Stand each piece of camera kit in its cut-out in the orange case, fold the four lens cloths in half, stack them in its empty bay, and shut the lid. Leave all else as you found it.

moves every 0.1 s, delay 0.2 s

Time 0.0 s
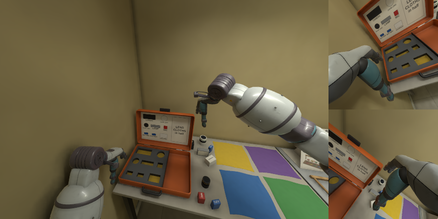C527 R555585391500600500506500600119t521486652i530630654m506630655e637572295 L437641347500600500493500400119t521513652i530370654m506370654e427664241 E504528

hold
E490505
E465517
E431534
E401548
E386556
E391553
E416541
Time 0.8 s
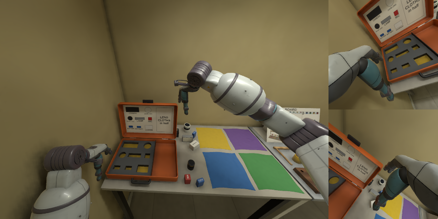C535 R509582400500600500479500598119t521486652i530630654m506630655e614569331 L407638327500600500520500402119t521513652i530370654m506370654e426661222 E488535

hold
hold
hold
hold
hold
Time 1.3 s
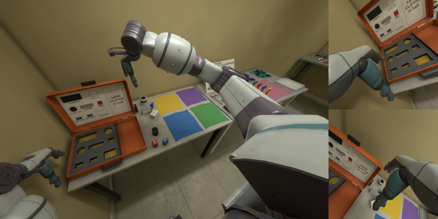C545 R449579395500600500447500585119t521486652i530630654m506630655e572565365 L379634291500600500553500415119t521513652i530370654m506370654e432657199 E468545

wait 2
R503502504t500503501i500497501m500497500 L502501497e497500493
R507505509500501500500t500506501i500494501m500493500 L505502494e494499484
R512508515500502500500t500509501i500491501m500490500 L509503490500501500500e492498474
R515509519500502500500t500510501i500490500m500489500 L511503487500502500500e497499475
R517512522500503500500t500511500i500490500m500489500 L514504485500502500500e506501477
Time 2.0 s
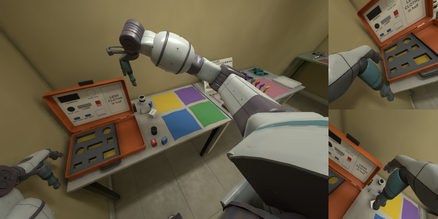C545 R450580398500600500447500585110t521493653i530623655m506624654e573565365 L380635288500600500553500415119t521513652i530370654m506370654e431657193 E468545

R518516524500503500500t500511500i500490500m500489500 L515505483e513502480
R518517525501503500500t500510500i500490500m500489500 L516505483500502500500
R516521523t500510500i500489500m500489500 L515506483
R511527519500502500500t500510500i500489500m500489500 L515507483500502500500
R508530516500502500500t500510500i500490500m500490500 L514507483500502500500e506497470
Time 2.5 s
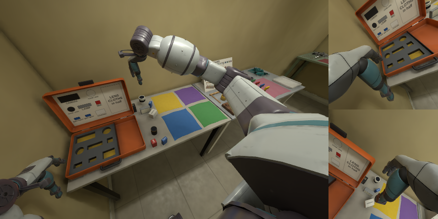C545 R458587408500600500451500587081t521507653i530608655m506608654e580568363 L387637281500600500550500413119t521513652i530370654m506370654e436658181 E468545

R504532513501503500500t500508500i500496500m500495500 L513510484e498493462
R501534509t500502500i500496500m500497500 L511511485499502500500e499493465
R498534506t500502500i500498500 L508509490e505496478
R498533505500501500500i500497500m500498500 L504504495500501499500e505499491
R499522504t500506499i500495499m500497499
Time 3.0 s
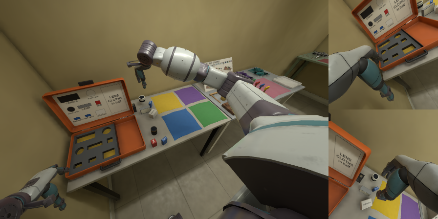C545 R461605416500600500454500589059t522518654i530597655m506597655e583573361 L394642273499600500547500412119t521514652i530370654m506370654e439655167 E468545

Rt500501500i500500499m500499500 L500501500
Ri500501500
hold
Rm500501500
hold
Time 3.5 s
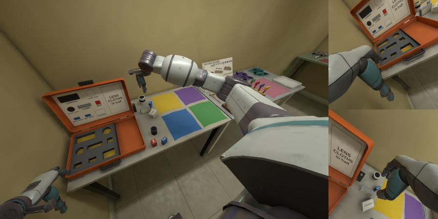C545 R460610417500600500455500589055t521520653i530596654m506596654e582575360 L394642272500600500547500412119t521514652i530370654m506370654e439655166 E468545

R500501501 L500501501
R499505501 L501506499
R499511502 L503512497
R499519502500501500500 L505520494
R499524503 L506525492500501501500
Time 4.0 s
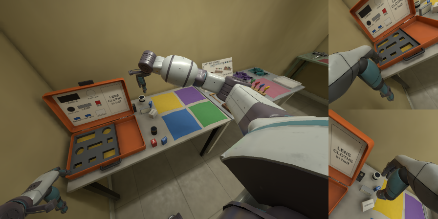C545 R460612417500600500455500589056t521520653i530596655m506597654e582576360 L395644272500600500547500412119t521514652i530370654m506370654e441655164 E468545

R498530504500501500500 L508531491
R498532505500501500500 L509534490500501500500
R498534505500501500500 L510535489500501500500
R497534505500501500500 L511535488500502500500
R497533505501501500500 L512534487
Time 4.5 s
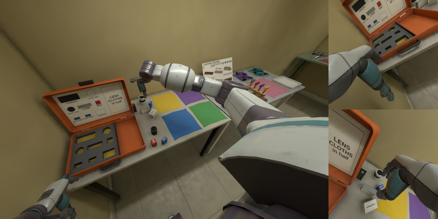C545 R459627419500600499457501590056t521520653i530596655m506597654e581582359 L399660267500600499546499411119t521514652i530370654m506370654e452652151 E468545

R498532505501502500500 L512533487501502500500e527490475
R499530504 L511529489
R498524504 L510524491500501500500
R498517503 L507518493500501500500e506491484
R499514502 L505513495e497491484
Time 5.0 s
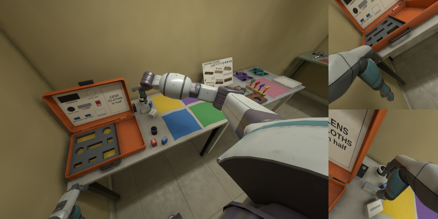C545 R458642421500600500458500591056t521520653i530596655m506597654e579587357 L404675261500600500544500410119t521514652i530370654m506370654e464648140 E468545

R500508501 L503508496
hold
hold
hold
hold
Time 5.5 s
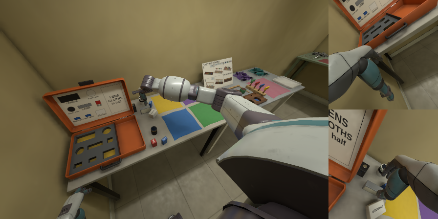C545 R458646422500600500458500591056t521520653i530596655m506597654e578589357 L406679260500600500543500410119t521514652i530370654m506370654e463646136 E468545

R499505500t500504500i500496500m500497500
R499511500i500498500m500499500
R499519499t501511498i500494499m500497499
R499524500500501500500t500502500i500499500m500498500
R498529500t500504500i500496500
